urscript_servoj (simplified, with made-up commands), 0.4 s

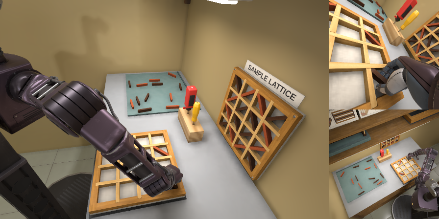R joints 36 119 -108 89 34 34 56, 137 -595 27, 1 0 -100, 100 -9 1, 18, tips 12 24 105, 20 54 105, 5 55 105, -8 34 51, -18 34 47. Torso joints 634. Base. Camera -169 -704 614, 72 33 -61, 45 -89 5
servoj([0.6208, 2.0834, -1.8873, 1.5470, 0.5985, 0.5872, 0.9850])
rq_move(197)
set_thumb([0.012, 0.024, 0.105])
set_index([0.020, 0.054, 0.105])
set_middle([0.005, 0.055, 0.105])
set_ring([-0.008, 0.034, 0.051])
set_little([-0.018, 0.034, 0.047])
set_torso([0.634])
set_base([0.000, 0.000, 0.0000])

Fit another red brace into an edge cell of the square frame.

servoj([0.5663, 2.1276, -1.8270, 1.5787, 0.5804, 0.5946, 1.0234])
set_thumb([0.012, 0.023, 0.105])
set_ring([-0.008, 0.034, 0.053])
set_little([-0.018, 0.034, 0.048])
set_base([0.000, 0.000, 0.0001])
